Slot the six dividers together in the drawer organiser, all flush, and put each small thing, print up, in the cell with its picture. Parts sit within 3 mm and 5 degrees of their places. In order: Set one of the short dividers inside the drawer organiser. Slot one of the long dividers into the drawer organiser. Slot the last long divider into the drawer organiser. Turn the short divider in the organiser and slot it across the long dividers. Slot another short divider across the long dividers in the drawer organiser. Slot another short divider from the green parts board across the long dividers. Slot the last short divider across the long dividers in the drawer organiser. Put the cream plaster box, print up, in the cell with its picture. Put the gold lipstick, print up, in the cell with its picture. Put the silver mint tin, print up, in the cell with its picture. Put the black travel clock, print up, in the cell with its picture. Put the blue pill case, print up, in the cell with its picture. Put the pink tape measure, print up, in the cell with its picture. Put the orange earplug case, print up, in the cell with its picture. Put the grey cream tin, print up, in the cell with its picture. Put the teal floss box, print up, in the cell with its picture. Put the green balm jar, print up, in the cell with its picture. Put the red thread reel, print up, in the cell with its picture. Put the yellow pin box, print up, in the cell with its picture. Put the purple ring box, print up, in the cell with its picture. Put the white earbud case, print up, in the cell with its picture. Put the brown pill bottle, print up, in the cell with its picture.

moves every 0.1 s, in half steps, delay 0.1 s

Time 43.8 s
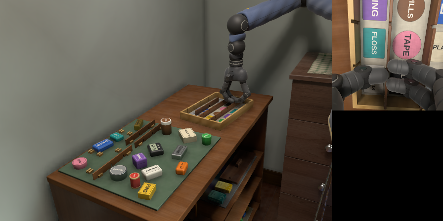C524 R575642578499600496425502566000t500490659i515509660m485509660e668529629

Re504498499
Re504502499
hold
hold
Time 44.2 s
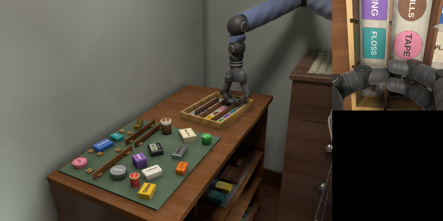C524 R575643578499600496425502566000t500490659i515509660m485509660e668529629

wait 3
Rt500509493i500495498
Rt500504497i500498499m500497499
Rt500499500i500501500m500501500
Rt500498500i500502500m500502500
Rt500497500i500503500m500503500
R499496496t500497500i500503500m500503500
hold
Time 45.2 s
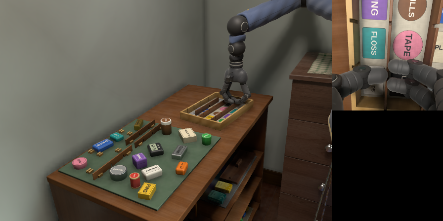C524 R575643578499600496425502566000t500488659i515510660m485510660e668529629

hold
hold
R500492498
R496482499
R475470497502500500500
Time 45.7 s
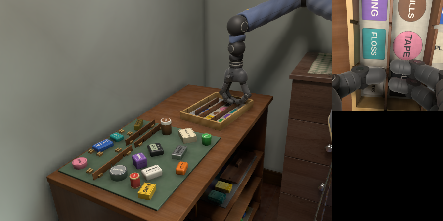C524 R575643578499600496425502566004t500486659i515512660m485512660e668529629

R443458496
R415460496504500499500
R402476496504498499500
R400494496504498499500e399470484
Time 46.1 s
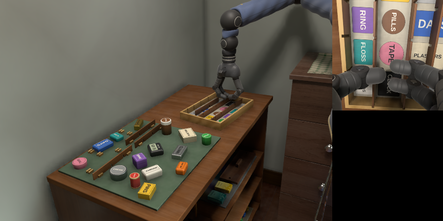C524 R564636578499600498425501566004t500486659i515512660m485512660e657523628

R401502498504500499500e398474480
R417502498
R443502496502500502500
R469500498
